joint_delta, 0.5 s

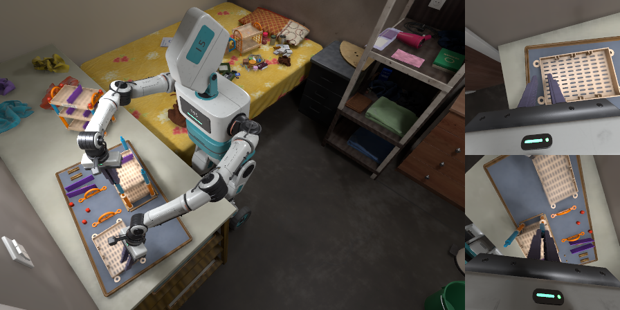R joints 109 2 -97 48 -71 98 -5, 563 -31 260, 0 0 -100, 78 -63 0, 8. L joints 97 21 -124 57 -81 43 32, 720 205 66, 47 -5 -88, -10 -99 0, 27. Torso joints 349. Base. Camera 650 701 1218, -44 -41 -80, -70 71 3

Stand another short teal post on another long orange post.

R479502492511489476505492 L498498501495502501496500 B500500500
